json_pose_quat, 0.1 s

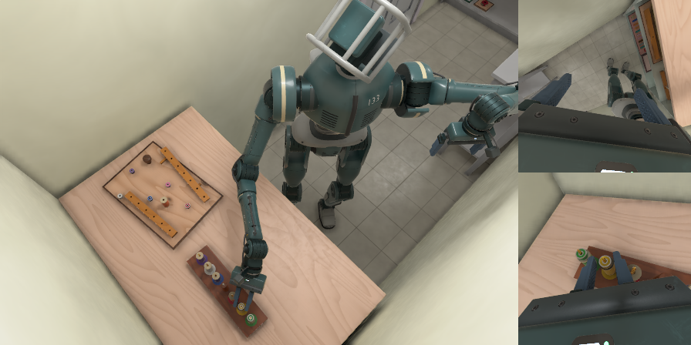R 657 -371 102, 73 -27 -63, -35 -94 0, 30. L 289 279 455, 0 0 -100, 0 -100 0, 110. Base. Camera 828 -302 1421, -45 0 -89, 3 100 -1
{"right": {"position": [0.657, -0.371, 0.102], "rotation": [0.075, 0.888, -0.160, 0.424], "gripper": 0.030}, "left": {"position": [0.289, 0.279, 0.455], "rotation": [0.001, -1.000, -0.001, 0.000], "gripper": 0.110}, "base": [0.000, 0.000, 0.000]}

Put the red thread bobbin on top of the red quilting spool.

{"right": {"position": [0.656, -0.371, 0.107]}}
